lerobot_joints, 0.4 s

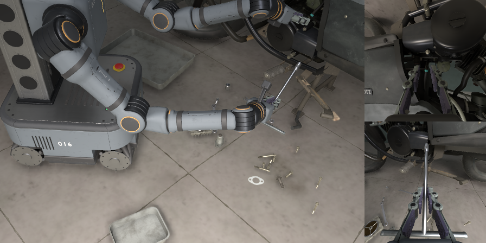R joints 34 7 65 67 -65 112, 706 -102 304, 53 76 -37, 82 -57 0, 10. L joints 59 -19 52 -53 -66 -135, 802 156 466, 75 47 -46, -53 85 0, 26. Torso joints 71. Camera 441 -1080 1190, -3 70 -72, 100 5 1
{"right_j1.pos": 34.4, "right_j2.pos": 7.4, "right_j3.pos": 65.0, "right_j4.pos": 67.1, "right_j5.pos": -65.1, "right_j6.pos": 112.2, "right_grip.pos": 9, "left_j1.pos": 59.5, "left_j2.pos": -18.8, "left_j3.pos": 52.3, "left_j4.pos": -53.3, "left_j5.pos": -65.7, "left_j6.pos": -134.7, "left_grip.pos": 24, "t1.pos": 70.6}

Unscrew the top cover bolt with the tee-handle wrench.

{"right_j1.pos": 36.5, "right_j2.pos": 8.1, "right_j3.pos": 64.0, "right_j4.pos": 72.2, "right_j5.pos": -64.2, "right_j6.pos": 111.0, "right_grip.pos": 0, "left_j1.pos": 59.5, "left_j2.pos": -18.9, "left_j3.pos": 52.3, "left_j4.pos": -53.3, "left_j5.pos": -65.7, "left_j6.pos": -134.8, "left_grip.pos": 24, "t1.pos": 70.6}
